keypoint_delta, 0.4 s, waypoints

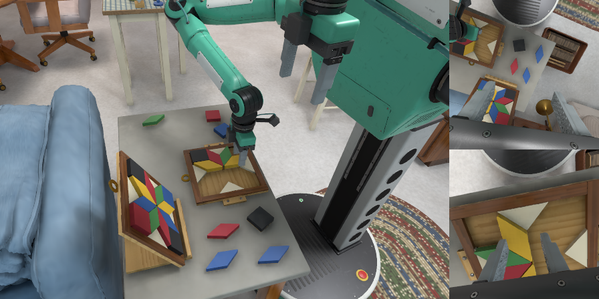R 78 669 672, -1 100 -1, 26 0 -97, 45. L 142 259 442, -1 100 1, 44 1 -90, 79. Camera 724, 3 69 72, 100 -5 0

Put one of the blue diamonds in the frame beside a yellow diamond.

R541487355503500510494500491 L500501498
